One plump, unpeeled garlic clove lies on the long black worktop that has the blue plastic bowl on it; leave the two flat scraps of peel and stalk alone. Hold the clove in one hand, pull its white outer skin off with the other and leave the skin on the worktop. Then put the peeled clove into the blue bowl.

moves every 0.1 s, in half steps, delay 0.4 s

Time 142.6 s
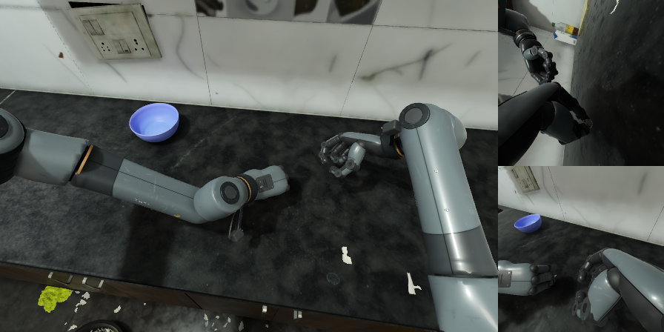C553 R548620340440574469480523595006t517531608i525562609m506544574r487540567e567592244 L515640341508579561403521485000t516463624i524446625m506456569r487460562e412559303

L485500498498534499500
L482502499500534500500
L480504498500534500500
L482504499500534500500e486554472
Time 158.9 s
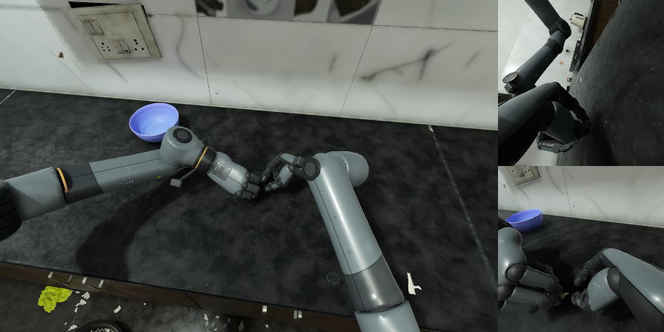C553 R514640343438576482492516598003t517533623i525560625m506544575r487540566e553606237 L503641336560577521437529572000t516463624i524447625m506456569r487459561e399584292

R500508500
R500510500
R500510500
R500500500 L500500500
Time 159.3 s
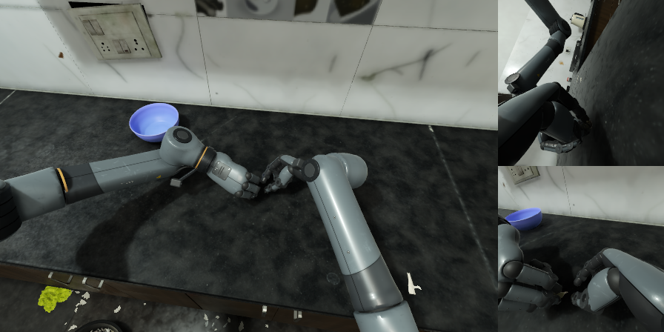C553 R514642343438576482492516598003t517533623i525560625m506544575r487540566e553606237 L503641336560577521437529572000t516463624i524447625m506456569r487459561e399584292

Rt499501500
hold
hold
hold
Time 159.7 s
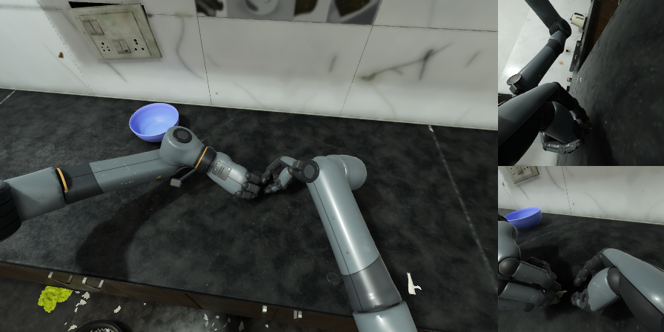C553 R514643343437576483492516598003t518532623i525560625m506544575r487540566e553606237 L503641336560577521437529572000t516463624i524447625m506456569r487459561e399584292

hold
Lt502494498i500505498
L500502500t502491497i499509497m500500499r500500499
L500504500t502490496i499510496m500500497r500499498
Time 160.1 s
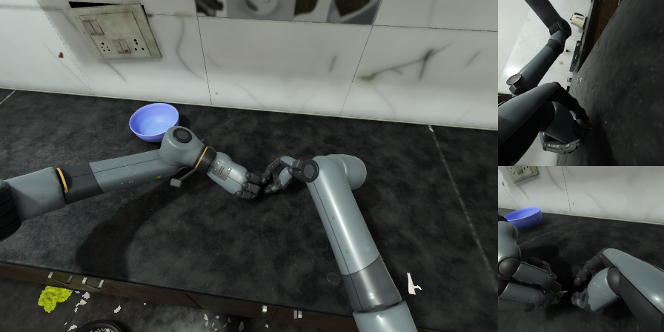C553 R514643343438576482492516598003t517533624i525560625m506544575r487540566e553606237 L503641336560577521437529572000t516463624i524447625m506456569r487459561e399584292

Lt502490497i499511496r500499497
Lm500500497
Lm500499498r500500498
Lm500499498
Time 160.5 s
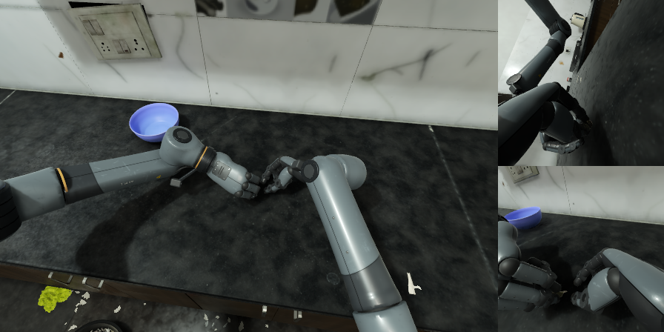C553 R514643343438576482492516598003t517533624i525560625m506544575r487540566e553606237 L503641336560577521437529572000t516462623i524447625m506456569r487459561e399584292

hold
R500500500
R497498498
R495496497t499500500
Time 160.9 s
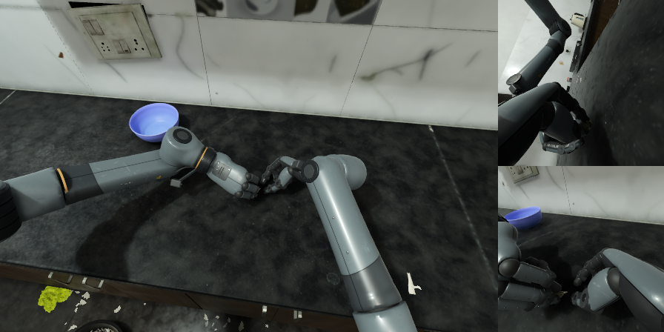C553 R514643343438576482492516598003t517533624i525560625m506544575r487540566e553606237 L503641336560577521437529572000t515461623i524447625m506455565r487458557e399584292

R491496495
R488494493t501500500
R488496493t501500500
R487498495
R490500497
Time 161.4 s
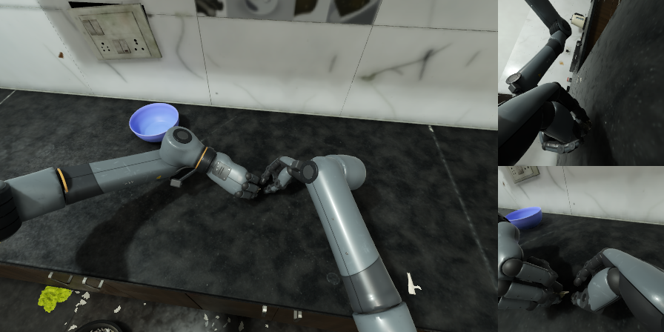C553 R513642342438576483492516598003t517533623i525560625m506544575r487540566e553606237 L503641336560577521437529572000t515461623i524447625m506455564r487458557e399584292

R495500497
hold
hold
hold
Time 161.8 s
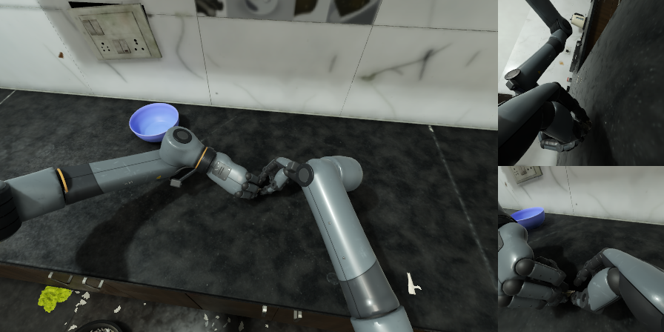C553 R510642341438576483492516598003t517533624i525560625m506544575r487540566e552607236 L503641336560577521437529572000t515461623i524447625m506455564r487458557e399584292

R499500502 L499506502
hold
L500508500t504491497r500499499
hold
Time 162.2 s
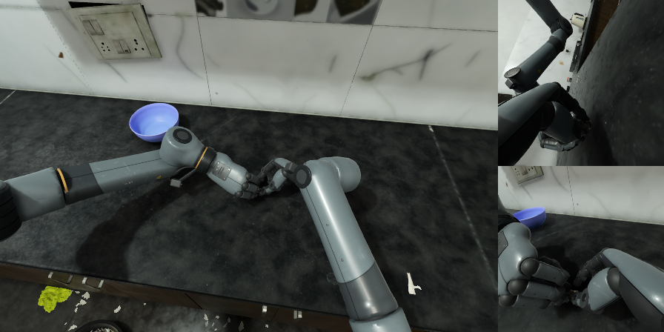C553 R510642341438576483492516598003t517533624i525560625m506544575r487540566e552607235 L503641336560577521437529572000t515461623i524447625m506455564r487458557e399584292

L501508503
hold
hold
R500502500497500501500t500503500i500498500
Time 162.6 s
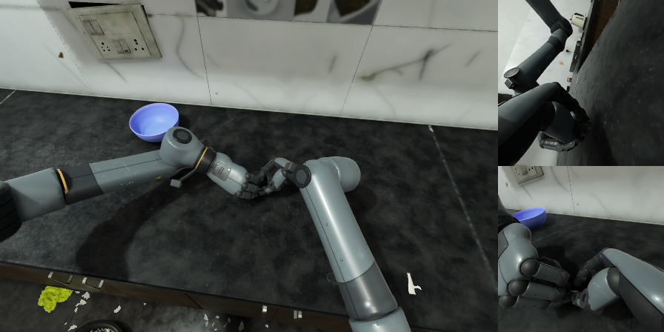C553 R510642341438576483492516598003t517533624i525560625m506544575r487540566e552607235 L503641336560577521437529572000t515461623i524447625m506455564r486457557e399584292

R500504500t500505500i500496500 L499508502
Rt500505500i500495500
Rt500499500i499495500
Rt500499500i499495500
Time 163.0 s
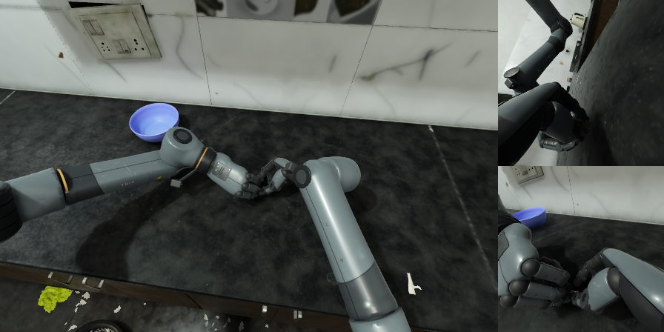C553 R510642341438576483492516598003t517533624i525560625m506544575r487540566e552607235 L503641336560577521437530572000t515461623i524447625m506455564r486457556e399584292

Rt501502500
Rt501507498i500496498m500500499
Rt501512497i499492496m500500497r500500497
Rt502517494i499488493
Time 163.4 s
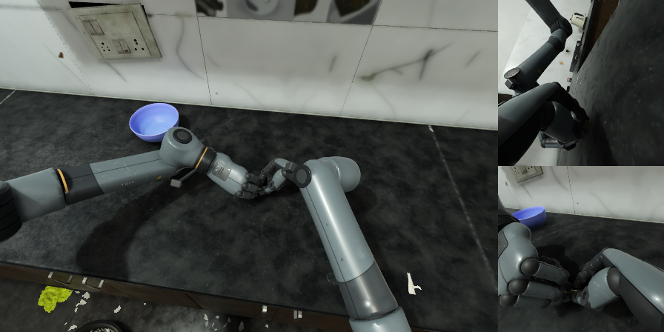C553 R510642340437576482492517598000t516535624i524555625m506544575r487540566e552607236 L503641336560577521437529572000t515461623i524447625m506455564r486457556e399584292

Ri499488494m500500497r500500497
Rt502508497i499491496m500500497r500500497
Rt503502500i500497499m500500497r500500497 Lt505493498i499512495
Rt503500500i500498499m500500497r500500497
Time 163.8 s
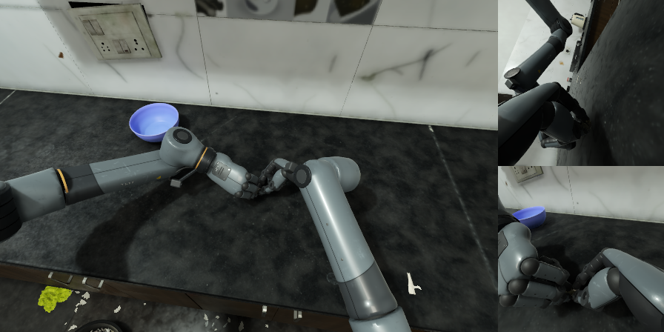C553 R510642340437576482492517598000t516538623i524552624m506544574r487540566e552607236 L503641336560577521437530572000t515460623i524447625m506455564r486457556e399584292

Ri500498499m500500497r500500497
hold
Rt502499500i500501500m500500501r500500501
Rt501493502i500507502m500500505r500500505
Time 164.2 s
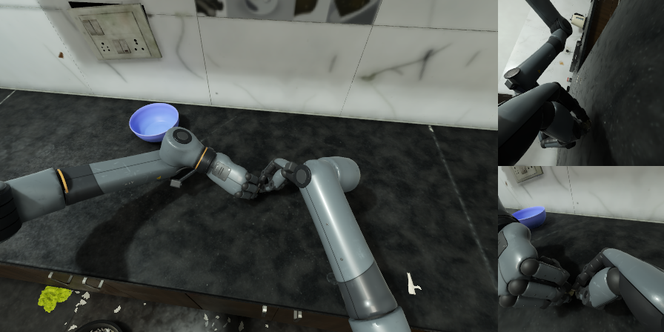C553 R509642340437576482492517598000t515544621i524549623m506544570r487540561e552607236 L503641336560577521437529572000t516460622i524447625m506455564r486457556e399584292

Rt501489502i501511502m500500506r500500507
Rt501490502i501510502m500500506
Rt501492501r500500503
Rt500493501
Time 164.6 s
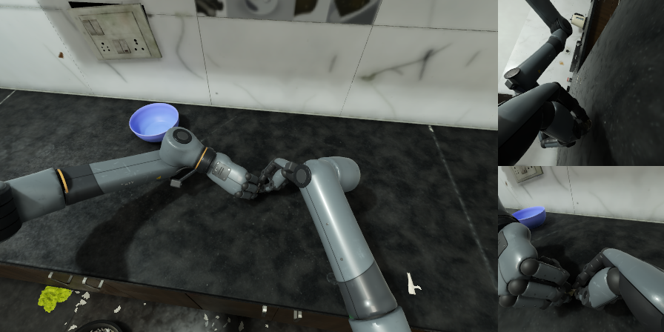C553 R510642340437576482492517598000t516543622i524549623m506544567r487540559e552607236 L503641336560577521437530572000t516460623i524447625m506455564r486457556e399584292

Ri500501500
Rt500494501
hold
hold
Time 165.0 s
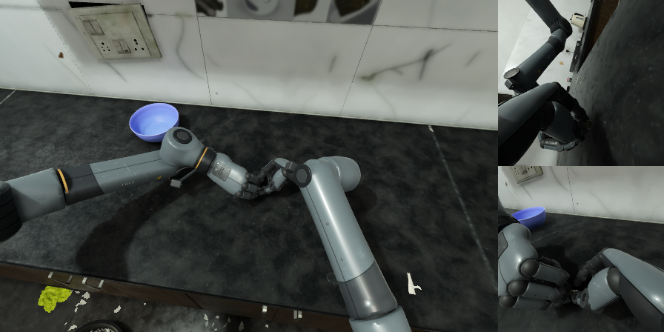C553 R510642341437576482492517598002t517534623i525561625m506544574r487540566e552607236 L503641336560577521437530572000t516460623i524446625m506455564r486457556e399584292

Rt499494501
hold
hold
R498500499t499500500i500497499
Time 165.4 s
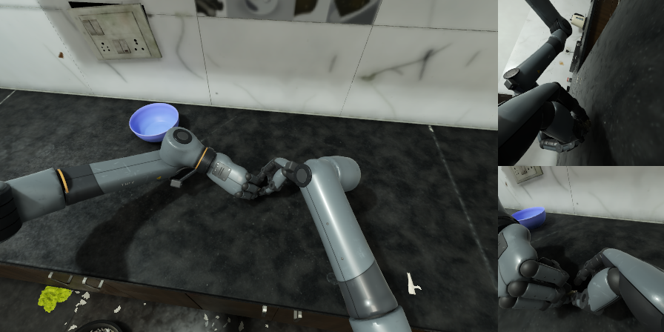C553 R510642341437576482492517598004t517532623i525562625m506544575r487540566e552607236 L503641336560577521437529572000t516460623i524446625m506455564r486457556e399584292

R499498497t500506499i499492498m500500499r500500499
R499496497t500501500i500497499m500500499r500501500
R501496498t501506498i500494498m500500498r500500499
Rt500498501i500504501m500500501r500500501
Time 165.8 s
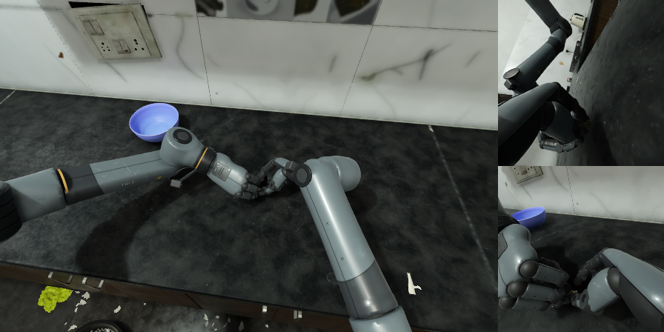C553 R510642341437576482492517598005t517531623i525562625m506544575r487540566e552607236 L503641336560577521437529572000t516460623i524446625m506455564r486457556e399584292

hold
hold
hold
Rt500503500i500498500
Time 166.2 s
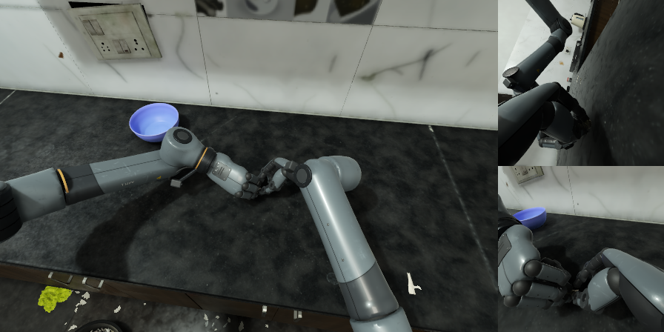C553 R510641340437576482492517598000t517535623i524556623m506544574r487540566e552607235 L503641336560577521437529572000t516460623i524446625m506455564r486457556e399584292

Rt500506500i500496500
Ri500496500
Rt500505500i500495500
Rt500500499i499495500
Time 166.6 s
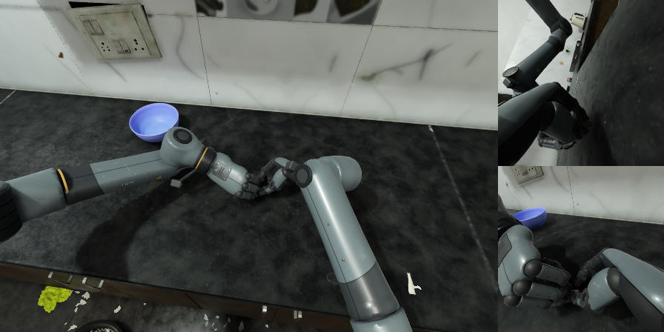C553 R510641340437576482492517598002t517533624i525560625m506544575r487540567e552607235 L503641336560577521437529572000t516460623i524446625m506455564r486457556e399584292

Rt500499500i499495500
Rt501505499i500497499m500500499 Lt505493498i499513495
Rt501511497i499494496m500500497r500500497
hold
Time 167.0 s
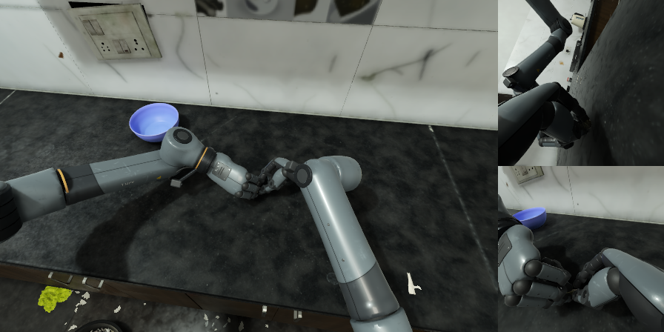C553 R510641340437576482492517598000t517538624i524555625m506544575r487540567e552607235 L503641336560577521437529572000t516460623i524447625m506455564r486457556e399584292

Rt501510497i499493497m500500497r500500497
Rt502510497m500500497r500500497
Rt502510497i499493498m500500497r500500497
Rt503511496i499492496m500500497r500500497
